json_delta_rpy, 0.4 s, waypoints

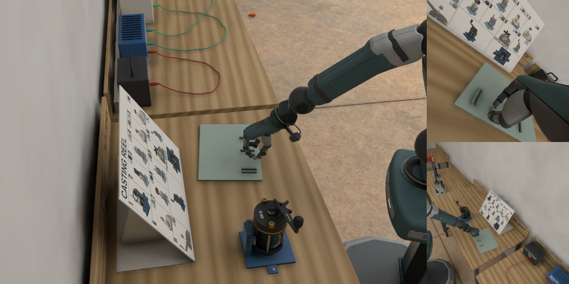R 555 40 39, 1 0 -100, 100 5 1, 3, tips 15 33 124, 16 59 125, 6 44 71. Base. Camera 457 1038 969, 17 -73 -66, -97 -22 0

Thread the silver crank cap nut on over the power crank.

{"arm": {"position": {"x": -9.8, "y": 28.2, "z": 81.9}, "rotation": {"roll": 0.4, "pitch": -6.8, "yaw": 3.3}, "grip": 0.00, "thumb": {"thumb_x": 0.5, "thumb_y": 5.1, "thumb_z": -1.4}, "index": {"index_x": 0.6, "index_y": -4.6, "index_z": -1.5}, "middle": {"middle_x": 0.0, "middle_y": 0.1, "middle_z": -4.0}}}
